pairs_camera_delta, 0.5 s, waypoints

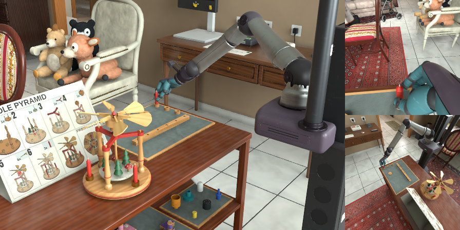R -73 -83 2018, -52 85 7, -46 -35 81, 1, tips 15 36 125, 16 59 126, 7 43 70, -9 41 62, -21 40 56. Base. Camera 790, 1 -92 -40

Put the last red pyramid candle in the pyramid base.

position x=-1 y=-9 z=-4 grip=-1 thumb thumb_x=+1 thumb_y=+10 thumb_z=-3 index index_x=+1 index_y=-10 index_z=-3 middle middle_x=+0 middle_y=+1 middle_z=-5 ring ring_x=-1 ring_y=+1 ring_z=-5 little little_x=+0 little_y=+1 little_z=-3 | base forward=+0 left=+0 turn_left=+0.0
